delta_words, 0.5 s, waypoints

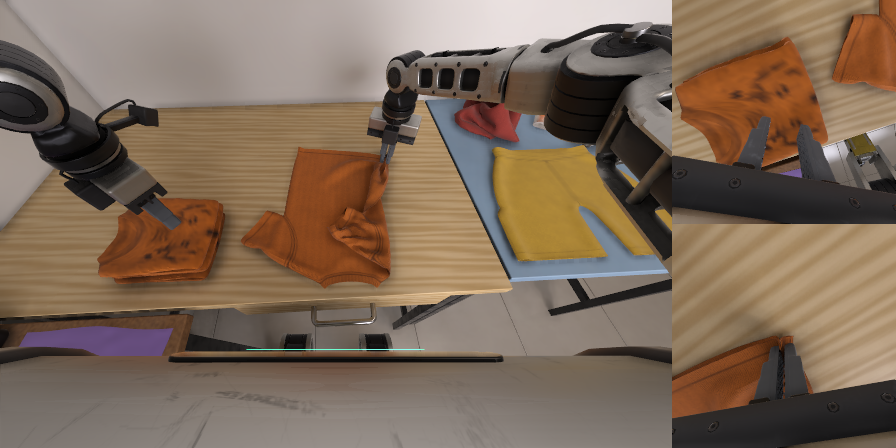R 134 418 471, 0 100 0, 94 1 -34, 4. L -294 316 214, 0 100 0, 84 0 -54, 32. Base. Head 0 58. Camera 1233, 0 85 53, 100 0 0

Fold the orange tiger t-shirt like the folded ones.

R left 6 up 28 away 9 tipaway 2 ccw 5 tipright 1 open 2 L right 0 B500500500 E500500
